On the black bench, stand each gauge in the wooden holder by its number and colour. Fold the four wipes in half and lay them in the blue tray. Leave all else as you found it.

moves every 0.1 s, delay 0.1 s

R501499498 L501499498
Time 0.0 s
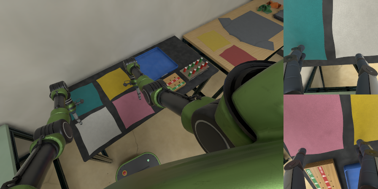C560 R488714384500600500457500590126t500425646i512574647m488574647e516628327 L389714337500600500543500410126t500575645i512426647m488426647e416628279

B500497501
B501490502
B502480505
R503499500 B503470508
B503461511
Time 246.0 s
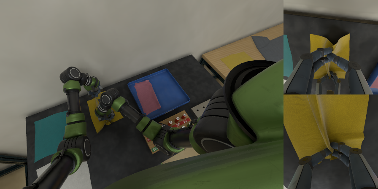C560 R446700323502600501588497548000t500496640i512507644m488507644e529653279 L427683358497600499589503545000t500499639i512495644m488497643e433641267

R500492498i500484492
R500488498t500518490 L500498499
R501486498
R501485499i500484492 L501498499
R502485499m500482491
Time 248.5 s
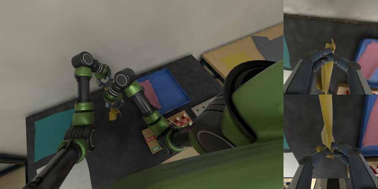C560 R464667329495600498590506543000t500496641i512506644m488507644e532653280 L446667367495600497590506544000t500499639i512495644m488497643e439635277

R525496511499500502500 L525496510
R525496511 L525496511500500502500
R525496510499500501500 L525495511
R525496510499500501500 L525496511499500502500
R524496510499500501500 L524495510
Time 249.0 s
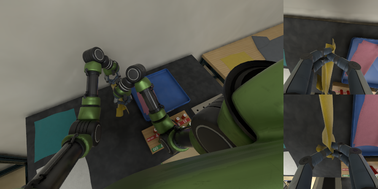C560 R474666334492600496590509543000t500496641i512506644m488507644e535653280 L456666372493600497590508544000t500499639i512495644m488497643e444631282

R520496509 L520496509
R516497507500500501500 L516497506500500501500
L509498503
hold
hold
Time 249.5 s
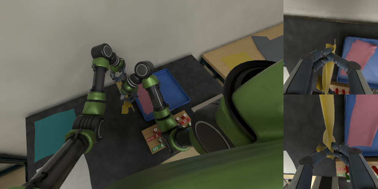C560 R481665338490599496590511543000t500496641i512506644m488507644e537653281 L463665375491599496589510544000t500499639i512495644m488497643e448628286

hold
hold
hold
hold
R499499498 L499499498
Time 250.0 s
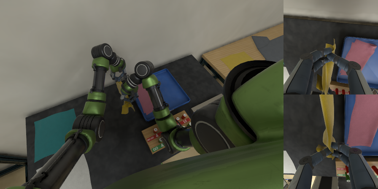C560 R481665338490599496590511543000t500496641i512506644m488507644e537653281 L464665375491599496589510544000t500499639i512495644m488497643e448627286

hold
hold
hold
hold
hold
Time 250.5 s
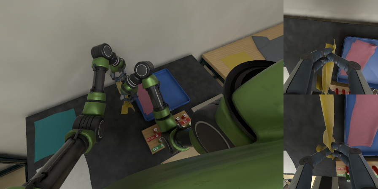C560 R481664338490599496590510543000t500496641i512506644m488507644e537653281 L463664375491599496589510544000t500499639i512495644m488497643e448628286

hold
hold
hold
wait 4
L499499498
R498499498 L497499498 B500498500
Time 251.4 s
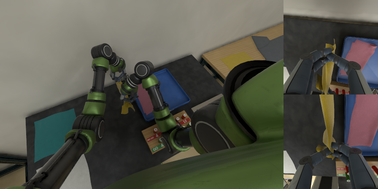C560 R481665338490599496590510543000t500496641i512506644m488507644e537653281 L463665375491599496589510544000t500499639i512495644m488497643e448628286

R496499497 L496499497 B500496500
R495499496 L495500496 B500495500
R494500496 L494500496 B500494500
R492500495 L492499495 B500492500
R490499494 L490499494 B500490500
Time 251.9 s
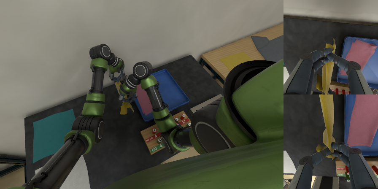C560 R479665337491599496590510543000t500496641i512506644m488507644e536653281 L461665374491599496589510544000t500499639i512495644m488497643e447628285

R489499494 L489499493 B500489500
R488499493 L488500493 B500488500
R487500493 L486499493 B500487501
R485499492 L485499492 B500486501
R484499492 L484499491 B500485500
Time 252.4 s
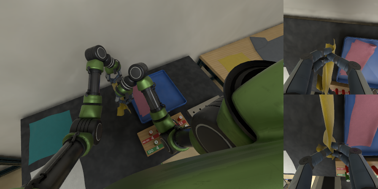C560 R474665334491599496590510543000t500496641i512506644m488507644e535653280 L456665372491599496589510544000t500499639i512495644m488497643e445630283

R483499491 L484499491 B499484500
R483499491 L483500491 B499484500
R483499490 L483499491 B500483500
R482499490 L482499490 B500483500
R481500490 L481500490499500500500 B500482501
